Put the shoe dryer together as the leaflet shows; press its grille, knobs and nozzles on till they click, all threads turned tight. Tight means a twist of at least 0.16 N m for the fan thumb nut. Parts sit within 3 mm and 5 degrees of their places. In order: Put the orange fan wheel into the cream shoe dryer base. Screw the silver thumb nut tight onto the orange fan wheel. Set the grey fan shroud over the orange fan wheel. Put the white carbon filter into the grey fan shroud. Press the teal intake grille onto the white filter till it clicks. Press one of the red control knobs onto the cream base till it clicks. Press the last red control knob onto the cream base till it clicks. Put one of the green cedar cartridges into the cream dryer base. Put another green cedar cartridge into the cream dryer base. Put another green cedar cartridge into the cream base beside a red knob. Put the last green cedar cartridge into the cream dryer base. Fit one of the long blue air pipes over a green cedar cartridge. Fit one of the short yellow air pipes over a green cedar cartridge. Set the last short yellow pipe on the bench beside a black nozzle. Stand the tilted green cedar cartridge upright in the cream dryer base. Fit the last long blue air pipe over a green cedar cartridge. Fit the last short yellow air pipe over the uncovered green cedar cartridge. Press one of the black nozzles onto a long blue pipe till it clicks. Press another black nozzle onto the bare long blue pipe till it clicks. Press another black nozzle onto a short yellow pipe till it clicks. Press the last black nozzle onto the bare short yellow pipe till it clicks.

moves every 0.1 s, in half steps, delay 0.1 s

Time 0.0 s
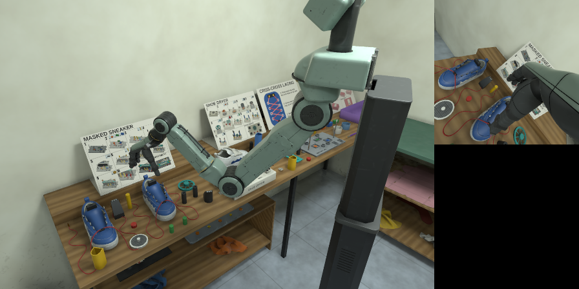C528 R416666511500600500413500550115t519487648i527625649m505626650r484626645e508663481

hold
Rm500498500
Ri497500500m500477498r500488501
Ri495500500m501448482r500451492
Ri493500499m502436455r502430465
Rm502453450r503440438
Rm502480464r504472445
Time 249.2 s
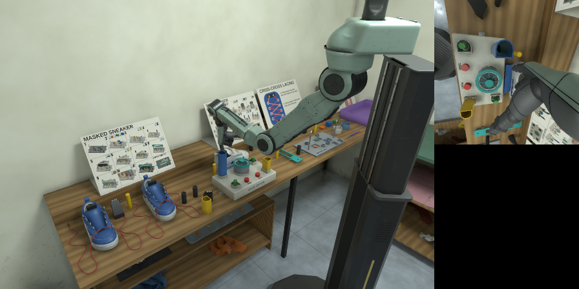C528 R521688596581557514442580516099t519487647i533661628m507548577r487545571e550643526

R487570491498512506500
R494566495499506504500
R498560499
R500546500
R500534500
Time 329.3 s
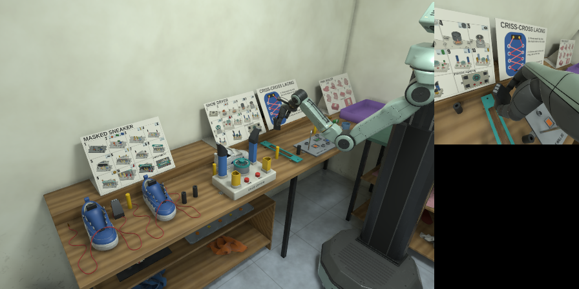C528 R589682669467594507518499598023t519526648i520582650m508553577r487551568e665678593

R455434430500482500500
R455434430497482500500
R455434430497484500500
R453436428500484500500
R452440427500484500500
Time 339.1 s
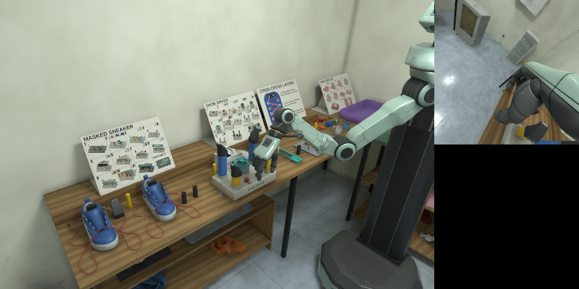C528 R546678517500600500425500433045t520512649i520600650m508552590r487548580e639665548

B502500500
B506500500
B510500500
B514500500
B517500500
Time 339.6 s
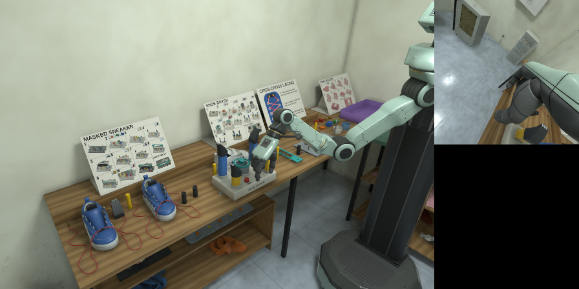C528 R544678515500600500425500434045t520512649i520600650m508552590r487548580e637665546

B521500500
B525500500
B530500500
B533500500
B536500500
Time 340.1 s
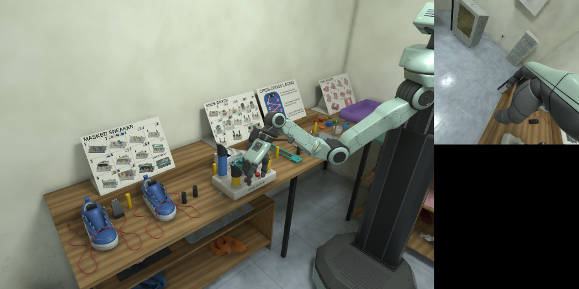C528 R533678506500600500425500434045t520512649i520600650m508552590r487548580e627665538

B539500500
B543500500
B546500500
B549500500
B551500499
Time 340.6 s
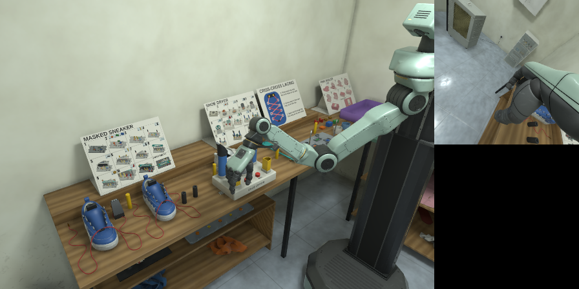C528 R517678493500600500425500434045t520512649i520600650m508552590r487548580e609665524

B554500499
B556500500
B558500500
B560500500
B562500500
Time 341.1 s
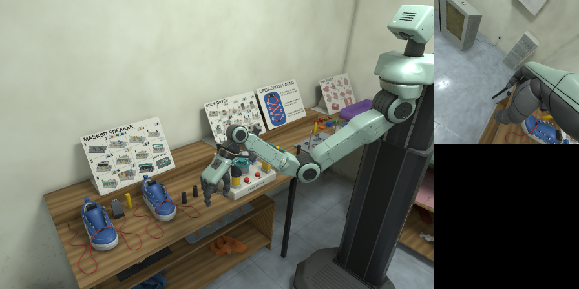C528 R490678473500600500425500434045t520512649i520600650m508552590r487548580e585665506

B562500500
B564500500
B565500500
B565500500
B566500500
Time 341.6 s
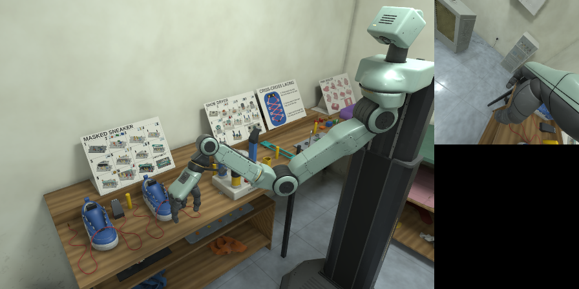C528 R461678451500600500425500434045t520512649i520600650m508552590r487548580e557665484

B567500500
B566500500
B565500500
B565500500
B565500499
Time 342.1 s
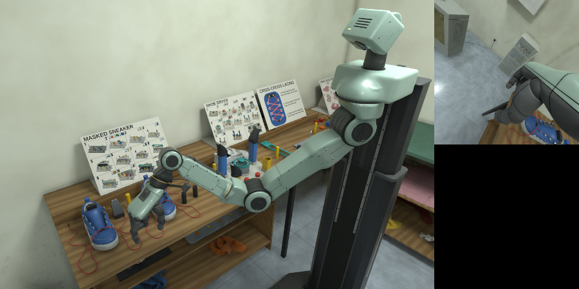C528 R432678429500600500425500434045t520512649i520600650m508552590r487548580e528665462

B564500499
B562500500
B560500500
B559500500
B557500500
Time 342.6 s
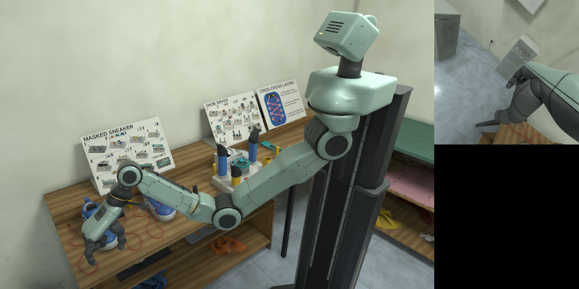C528 R404678408500600500425500434045t520512649i520600650m508552590r487548580e500665441

B555500500
B552500500
B549500500
B547500500
B544500500
